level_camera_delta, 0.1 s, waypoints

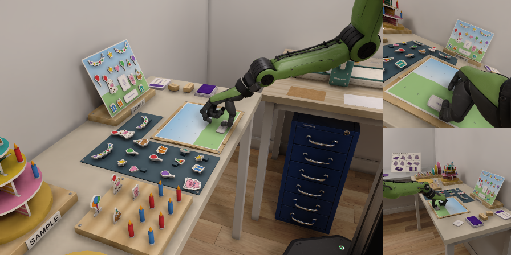R 75 517 888, -17 97 -20, -92 -9 38, 16, tips 17 25 106, 17 68 108, 6 43 73, -10 40 65. Base. Camera 522, 0 51 86, 100 1 0

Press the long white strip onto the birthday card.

R501500500500500499501t499499501i500501500m500500500r500500500
